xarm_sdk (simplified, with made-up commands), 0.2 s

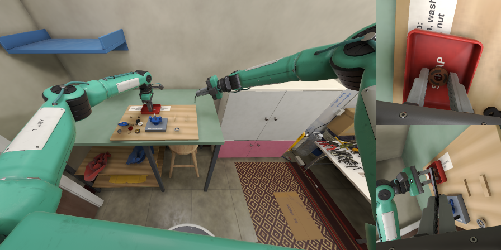R 761 20 178, 21 84 -50, -11 -48 -87, 4. L 787 331 34, 0 -1 -100, -99 -12 0, 29. Camera 139 10 536, 71 8 -70, 11 -99 0
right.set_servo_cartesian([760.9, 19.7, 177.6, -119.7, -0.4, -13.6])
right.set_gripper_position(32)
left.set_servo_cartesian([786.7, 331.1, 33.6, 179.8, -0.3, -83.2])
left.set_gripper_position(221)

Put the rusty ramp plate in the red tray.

right.set_servo_cartesian([761.0, 19.9, 177.5, -119.7, -0.4, -13.6])
right.set_gripper_position(0)
left.set_servo_cartesian([787.2, 331.6, 30.2, 179.8, -0.3, -83.2])
left.set_gripper_position(337)
